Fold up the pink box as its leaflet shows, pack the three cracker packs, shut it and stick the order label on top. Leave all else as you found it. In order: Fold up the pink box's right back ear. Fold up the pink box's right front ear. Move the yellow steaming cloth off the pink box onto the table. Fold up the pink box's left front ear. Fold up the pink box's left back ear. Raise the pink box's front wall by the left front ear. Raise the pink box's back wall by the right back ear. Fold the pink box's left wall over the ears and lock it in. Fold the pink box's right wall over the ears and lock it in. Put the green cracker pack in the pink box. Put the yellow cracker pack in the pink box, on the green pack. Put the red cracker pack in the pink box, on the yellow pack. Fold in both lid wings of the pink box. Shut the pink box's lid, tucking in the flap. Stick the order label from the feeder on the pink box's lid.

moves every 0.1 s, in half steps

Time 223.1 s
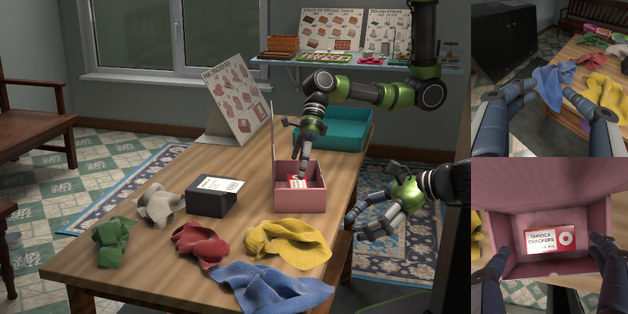C522 R546647598476597501507500600123t500429645i512569646m488569646e638608638 L560631479414550489488500599039t500529646i512472646m488472647e663609534

R504482472492474540500t500513500i500487500m500486500 L467528540505524496500
R506472459489464557500t500512500i500488500m500487500 L463532545505528496500
R505468454488462564500t500512500i500488500m500487500 L470524535505522496500
R505466451489462570500t500512500i500487500m500487500 L481516521
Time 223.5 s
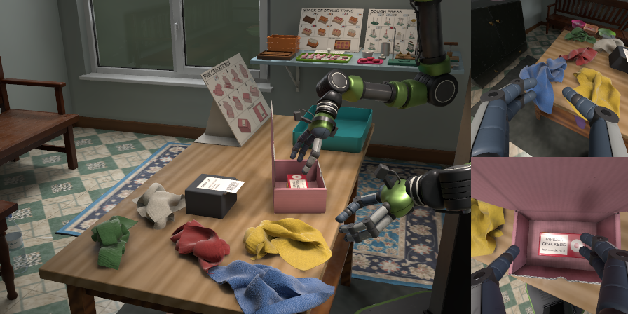C522 R547643592455589492491505599094t500443645i512555646m488554646e647605642 L556634485414551501499498600039t500529646i512472646m488472647e660609531

R502468451491466571500t500512500i500487500m500487500 L489510511
R503468454494472571500t500512500i500488500m500487500
R502472458496478565500t500512500i500488500m500487500 L496506502500502500500
R500482470498484552500t500512500i500488500m500488500 L494504501
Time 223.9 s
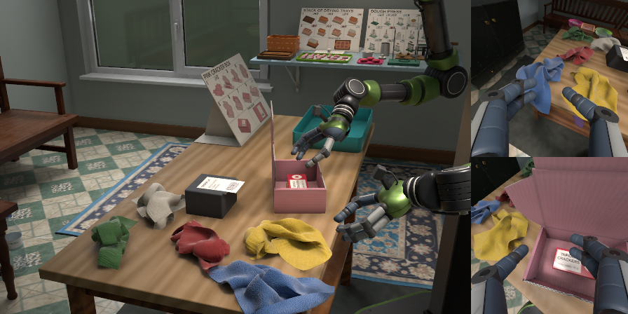C522 R548636583426563478472501596060t500460645i512539646m488537646e656601649 L555635486414551503502497600039t500529646i512472646m488472647e659609530

R497492480500490536500t500512500i500488500m500489500
R495500494t500502500i500498500m500498500
Rt500506499i500496500m500496500
Rt500501500i500499500m500500501
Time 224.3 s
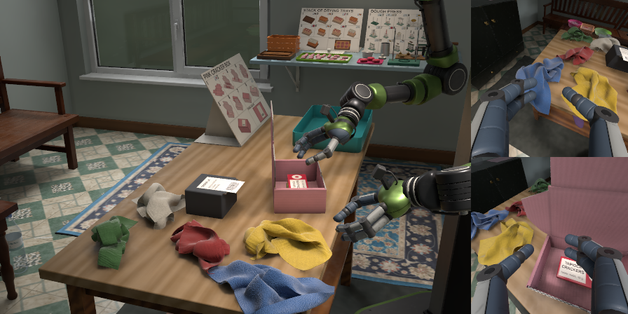C522 R548633580419553475469498595046t500468645i512532647m488530646e657600653 L555635487414551504503497600039t500529646i512472646m488472647e659609530

Rt500505500i500496500m500497500
Rt500502500m500498500
Rt500503500m500497500
Rt500500501i500499500m500499500
